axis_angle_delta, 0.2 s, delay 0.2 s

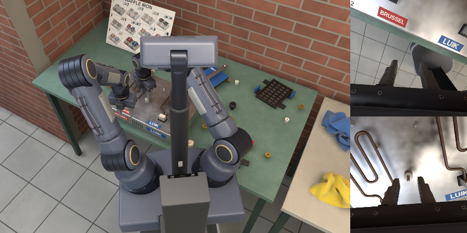R 516 111 944, 0 0 -100, -77 -63 0, 34. L 372 204 987, 0 0 -100, -31 -95 0, 42. Base. Camera -532 50 2096, 61 -5 -79, -9 -100 -1

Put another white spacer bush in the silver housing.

right position: 1.4 -4.9 6.2; rotation: -0.02 -0.04 -1.00 1.5
left position: 0.0 0.0 0.0
